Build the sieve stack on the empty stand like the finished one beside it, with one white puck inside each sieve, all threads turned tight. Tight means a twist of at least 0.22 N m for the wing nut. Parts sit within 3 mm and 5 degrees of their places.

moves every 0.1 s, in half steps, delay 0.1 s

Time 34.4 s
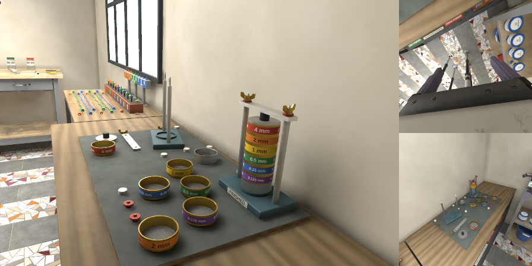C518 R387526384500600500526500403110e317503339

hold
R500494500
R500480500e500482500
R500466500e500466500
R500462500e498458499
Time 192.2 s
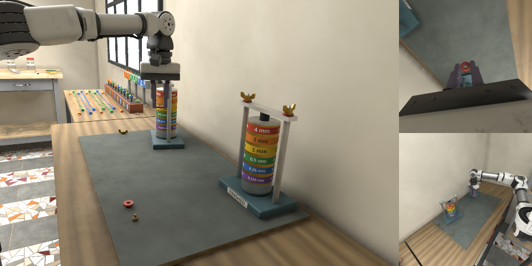C518 R474549460500600500402500479022e409501398

R507444605
R507446605
R507446603
R505448602
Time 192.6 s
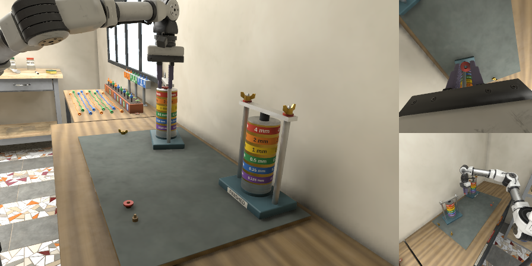C518 R476538481500600500402500479022e417495414

R506450596
R505462574
R504474548
R503488522
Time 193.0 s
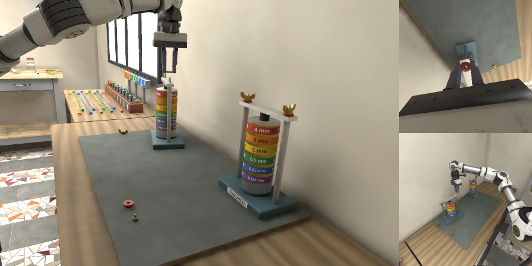C518 R477528500500600500402500478022e422491432

hold
R500500500
hold
hold
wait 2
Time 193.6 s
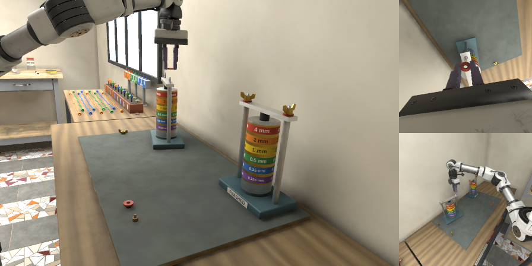C518 R477527503500600500402500479022e422490435

R500512500
R498522499
R500528500
R500526500
R500522500
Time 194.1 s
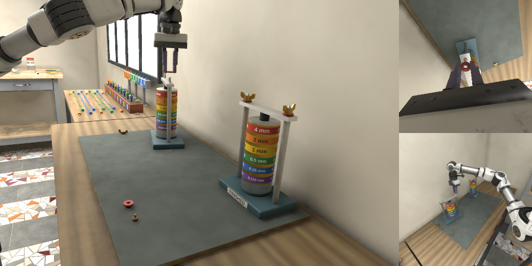C518 R477530503500600500402500479022e422492434

R500516500
R500514500
R500512500
R500508500
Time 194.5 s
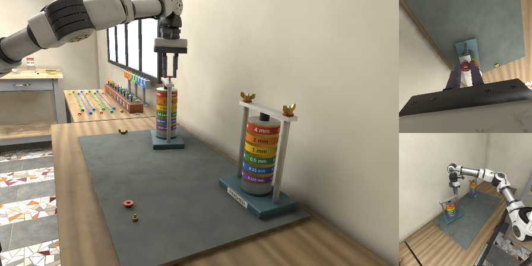C518 R477534503500600500402500479022e423493433

hold
hold
hold
R500510500
R500520500
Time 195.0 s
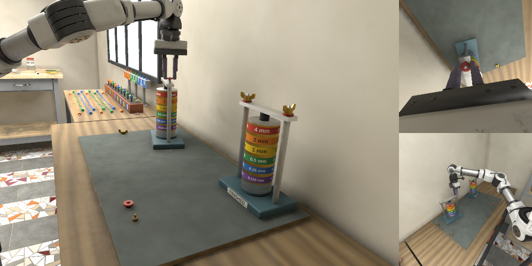C518 R477535503500600500402500478022e423494433

R500522500
R500516500500500500514
hold
hold
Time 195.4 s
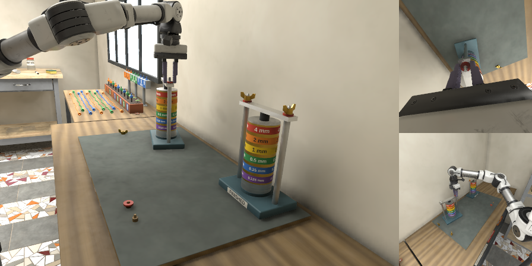C518 R477538503500600500402500478022e424496432

hold
hold
hold
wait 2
R500482500
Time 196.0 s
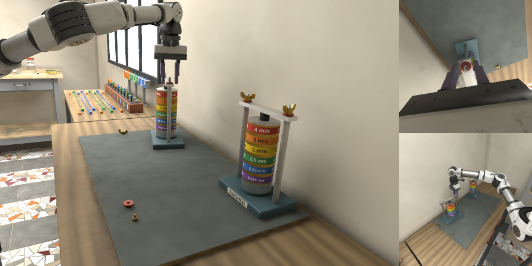C518 R477539503500600500402500478036e424496432

R500466500
R499456497
R497460490
R497482478
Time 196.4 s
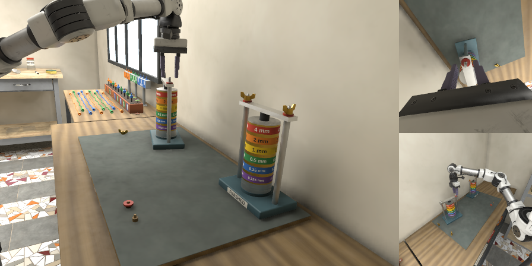C518 R477532503500600500402500479036e423493433

R495510460
R492536435
R489548413
R487556402
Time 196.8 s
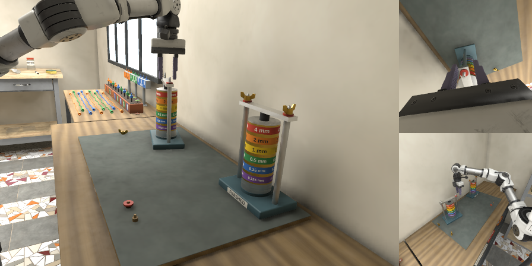C518 R476534495500600500402500478036e421493426

R486558397
R486558397
R489558396
R486558397499500502500
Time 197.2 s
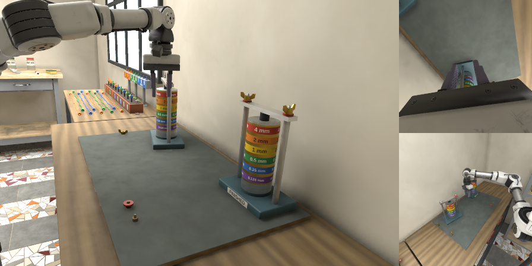C518 R472547472501600500402501478036e414499406

R486558397e454522428
R486558397
R487556395
R486558397
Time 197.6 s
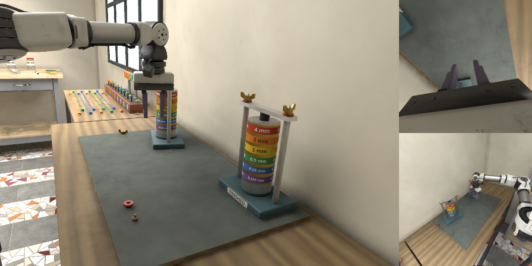C518 R469559451500600500402500478036e405504391

R488558398
R486558397
R487556395500500500503
R486558397
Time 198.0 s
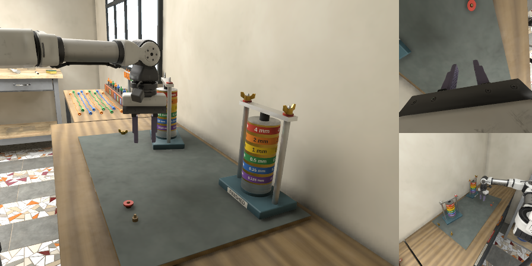C518 R466571430500600500402500478036e394511379

R488558398
R488556398
R488552404
R489542426
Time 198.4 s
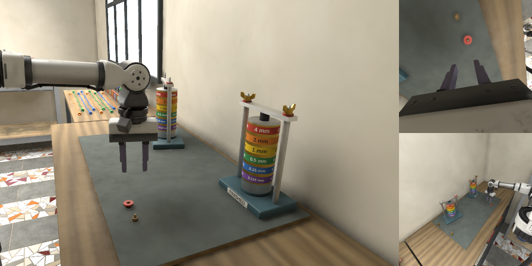C518 R464581411500600501402500478039e383517371

R494528451
R498512476
hold
R500500500
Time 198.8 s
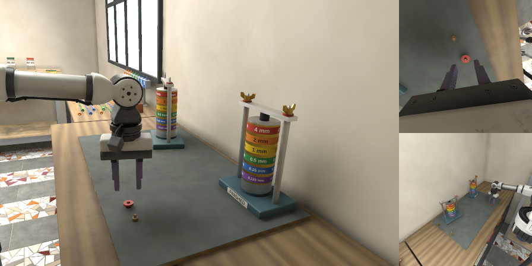C518 R462588400500600500402500478039e378521368

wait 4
R500512500
R500526500
R500538500
R500542500
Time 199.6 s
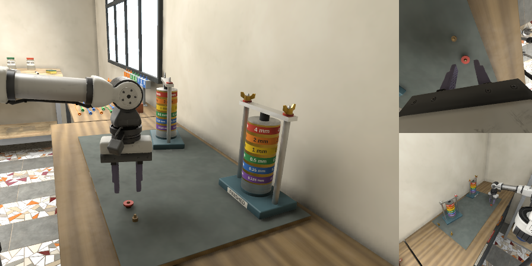C518 R462589400500600500402500478039e378522368

R500540500
R500532500
R500518500
R500506500
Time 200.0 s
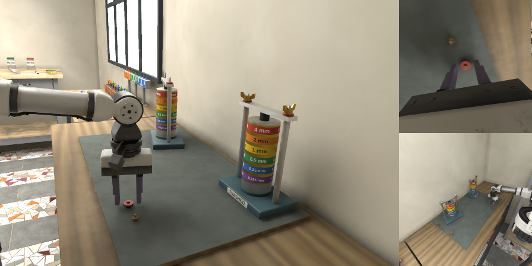C518 R462598400500600500402500478039e379526368

hold
R500500500500500500461
hold
hold
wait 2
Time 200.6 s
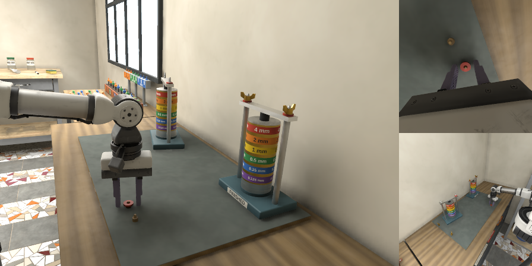C518 R462599400500600500402500478029e379526368

hold
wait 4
R499484502
R499464508
R496440528
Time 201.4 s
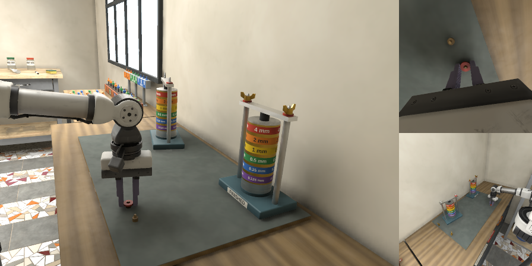C518 R462598400500600500402500478022e378526368

R491426554
R488428581
R486440597
R484450603
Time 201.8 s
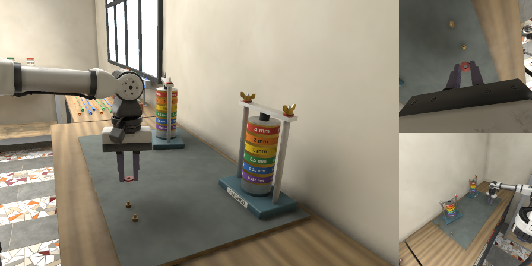C518 R461584410500600500402500478022e380518370

R485454605
R484456607
R484454607
R484454607
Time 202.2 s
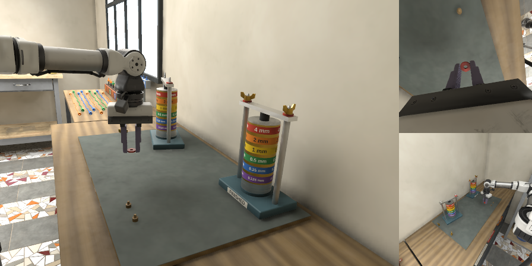C518 R458574431500600500402500478022e388512375

R485454605
R487454606
R487454606
R491454607
